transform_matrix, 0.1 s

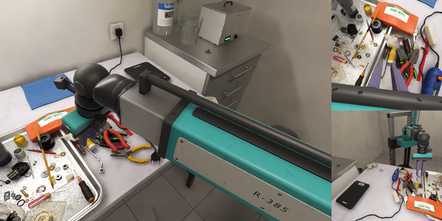R 651 -313 95, 28 -16 -95, -49 -87 0, 25. Camera 427 55 588, -2 -73 -68, -99 -6 9
matrix: 0.825 -0.492 0.276 0.651 -0.466 -0.870 -0.160 -0.313 0.319 0.003 -0.948 0.095; gripper: 0.025

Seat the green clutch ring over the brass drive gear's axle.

matrix: 0.860 -0.415 0.297 0.694 -0.391 -0.910 -0.139 -0.284 0.327 0.003 -0.945 0.093
